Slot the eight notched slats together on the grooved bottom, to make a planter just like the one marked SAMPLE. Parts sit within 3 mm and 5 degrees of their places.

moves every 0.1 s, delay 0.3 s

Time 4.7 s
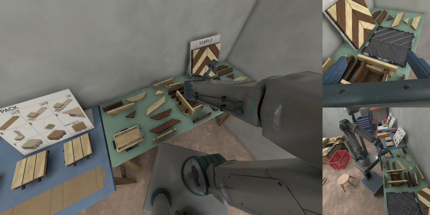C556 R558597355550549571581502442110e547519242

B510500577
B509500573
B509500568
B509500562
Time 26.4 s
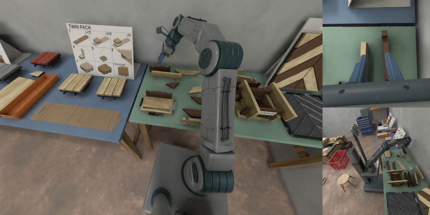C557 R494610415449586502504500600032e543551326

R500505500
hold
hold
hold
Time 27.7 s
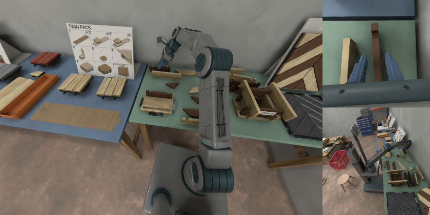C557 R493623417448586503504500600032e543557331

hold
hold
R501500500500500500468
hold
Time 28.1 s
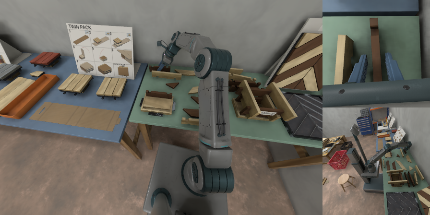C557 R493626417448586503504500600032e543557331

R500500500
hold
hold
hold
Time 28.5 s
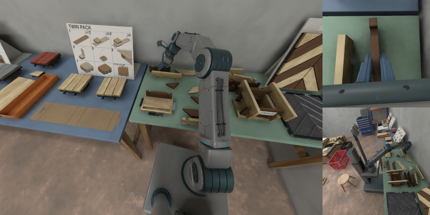C557 R493626417448586503505500600014e543557331

R500494500
R500487499
R500477495
R500470489
R499467480
R499469472499501500500
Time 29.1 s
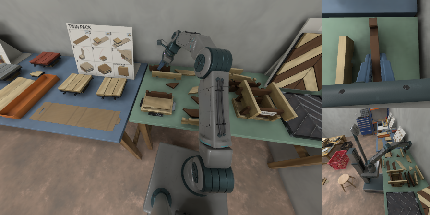C557 R493623417449586503505500600014e543556330

R499476462
R498484454500501500500e508464460
R498492448500501500500
R498497445
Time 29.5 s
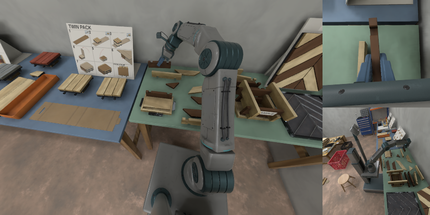C557 R493609405449586503506500600014e544544319

R497500444499501500500
R497500444499502500500
R498500445
R498499445500501500500
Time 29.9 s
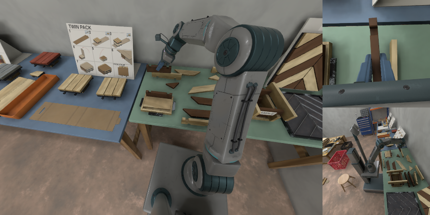C557 R492607383448586504508500600014e546530300

R498500444500501500500
R498500444
R498501447499501500500
R498504449499501500500
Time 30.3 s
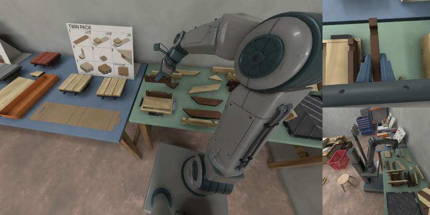C557 R492607362448585506510500600014e545521278

R498510456499501500500
R498515464
R499520474
R499521482500501500500
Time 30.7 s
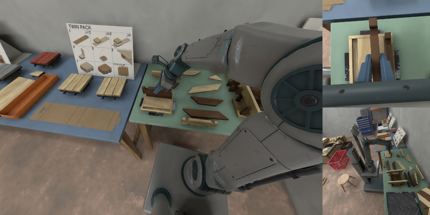C556 R491608340448585506512500599014e542518259

R500518491
R500512497
R500506500
R500502500
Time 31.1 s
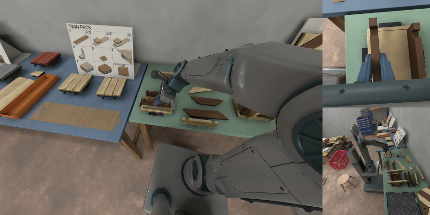C557 R491616330448585507513500599014e542518255

hold
hold
R500500501500500499500
R500501501499500497500
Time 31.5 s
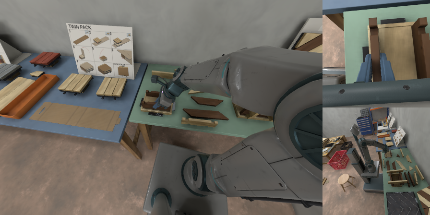C557 R491619330448585507513500599014e542518256

R500502501499500495500
R500503500
R500504500500501498500
R500504500
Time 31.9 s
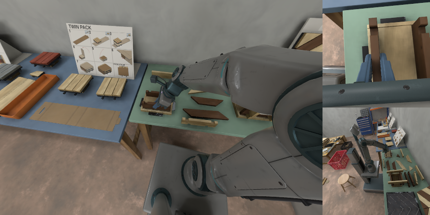C557 R491619330452587506513501599014e542518257

R500504500
R499503500
hold
R499501500500500502500
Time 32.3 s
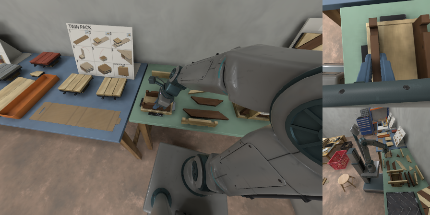C557 R491621330453588506514500599014e542518258

R500503500500500503500
R501504500501500503500
R501504500501499502500
R501503500500500501500
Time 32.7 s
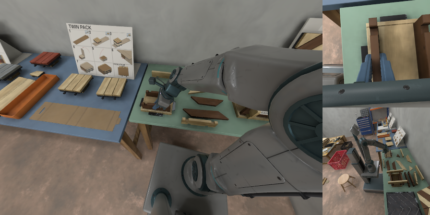C557 R490622330452587506514501599014e542518259

R501503500
R500503500
hold
hold
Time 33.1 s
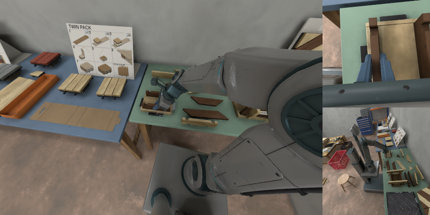C556 R490623330449586507514501599014e542519260

R500502500500500499511
R500501500500500499519
hold
hold
R500495499
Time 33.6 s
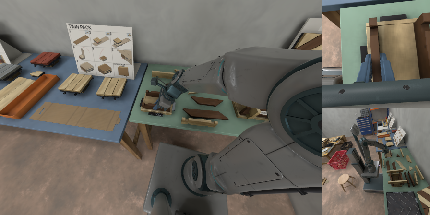C557 R490623330450586506514501599033e542518260

R501489499
R502481499
R504475499500500498500
R508475497499500495500
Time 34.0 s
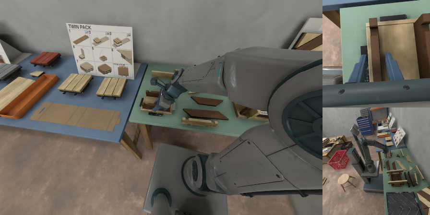C556 R491620330450586507514500599033e542518258

R512479494499500492500
R518488493498499489500
R523494490498499486500
R528499489497500483500
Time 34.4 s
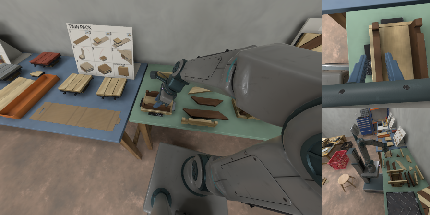C557 R495611328457590506514500599033e541518249

R530501487497500481500
R531502487497499481500
R532501486498499481500
R532500486498500480500
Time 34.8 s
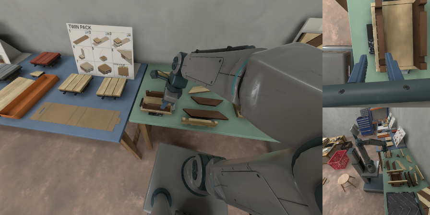C557 R506610324481598502513500599033e539519244

R532500486497500480500
R532500487497499480500
R532500487497499480500
R531500486497500481500
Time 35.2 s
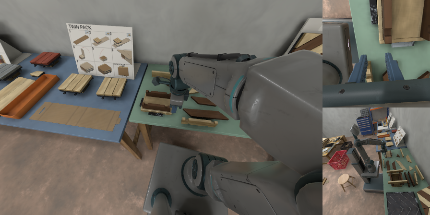C557 R518610319505600499512500599033e537520240

R529499487497500482500
R525499489498500484500
R520501492499499487500
R515505494499500490500
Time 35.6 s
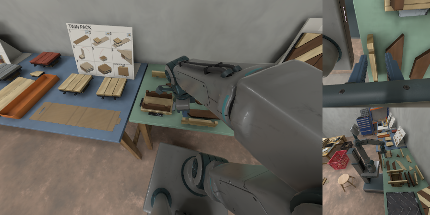C557 R531610313532595496512500599033e536520237

R511509495499500493500
R505509498
R502507499
R500504500
